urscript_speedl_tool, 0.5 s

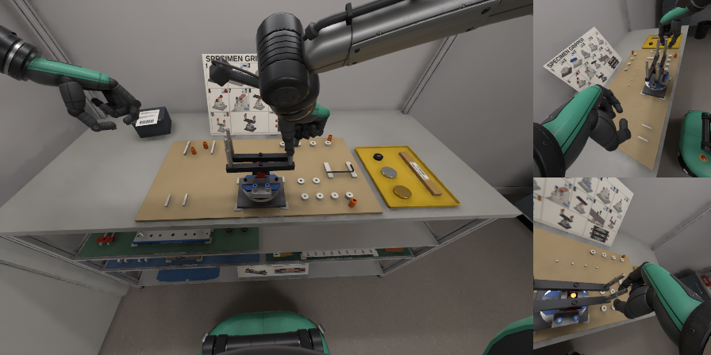R 62 246 315, 5 100 4, 47 -6 88, 6, tips 14 32 124, 16 63 126, 7 43 70, -10 40 61, -21 39 55. L -293 207 318, 25 94 -23, -68 0 -74, 4, tips 18 -33 106, 18 -61 108, 6 -43 74, -10 -40 66, -22 -39 60. Base. Head -3 40. Camera 455, 1 75 67, 100 -1 0

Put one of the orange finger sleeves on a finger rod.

speedl(in_tool([-0.012, 0.009, -0.057, 0.01, 0.03, -0.11]), a=5) # right
rq_move(226) # right
set_thumb([0.000, -0.006, 0.000]) # right
set_index([-0.001, 0.006, -0.001]) # right
set_middle([-0.002, -0.001, 0.007]) # right
set_ring([0.000, 0.000, 0.004]) # right
set_little([-0.001, 0.000, 0.003]) # right
speedl(in_tool([0.000, 0.000, 0.000, 0.00, 0.00, 0.00]), a=5) # left
rq_move(243) # left
set_thumb([0.000, 0.000, 0.000]) # left
set_index([0.000, 0.000, 0.000]) # left
set_middle([0.000, 0.000, 0.000]) # left
set_ring([0.000, 0.000, 0.000]) # left
set_little([0.000, 0.000, 0.000]) # left
set_base([0.000, 0.000, 0.000])
set_head([0.00, 0.00])
